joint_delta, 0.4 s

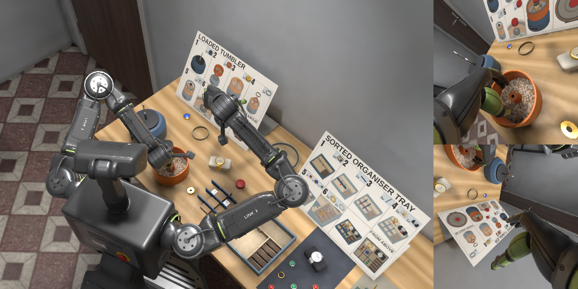R joints 114 43 -73 109 88 -74 -46, 497 -114 358, 82 -17 -55, -1 95 -31, 96, tips 15 -12 123, 21 106 124, 4 106 125, -13 107 122, -28 104 102. L joints 116 11 -115 129 75 -91 147, 363 57 67, 3 1 -100, -87 -49 -3, 47, tips 15 -16 125, 24 -77 125, 7 -77 125, -10 -40 66, -21 -39 59. Torso joints 318. Base. Camera -410 -534 1522, 51 26 -82, 44 -90 -1

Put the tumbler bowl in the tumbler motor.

R501500501499501499500500t500500500i500500500r500500500 L439493486494444479522501t500500500i500500500m500500500r500500500l500500500 B500500500
